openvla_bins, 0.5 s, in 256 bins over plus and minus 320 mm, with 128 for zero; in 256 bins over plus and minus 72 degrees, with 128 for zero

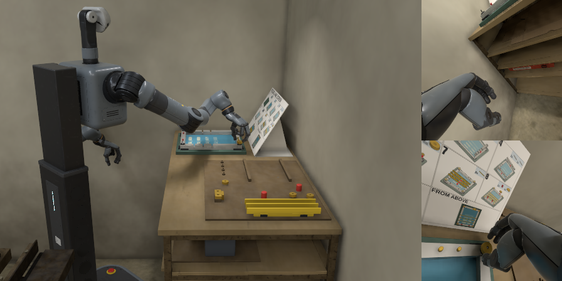R 145 -11 2093, -1 95 31, 87 16 -46, 33, tips 17 22 123, 26 71 125, 6 72 124, -13 40 66. L -521 114 2230, -1 95 31, -69 22 -69, 30, tips 17 -24 124, 26 -70 125, 6 -70 125, -13 -41 66. Base. Camera 1597, 1 -95 -31

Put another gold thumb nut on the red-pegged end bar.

146 135 88 128 132 129 91 128 128 128 128 128 128 128 128 128 128 128 128 128 128 128 128 128 128 80 128 128 128 128 128 128 128 128 128 128 128 128 128 128 128
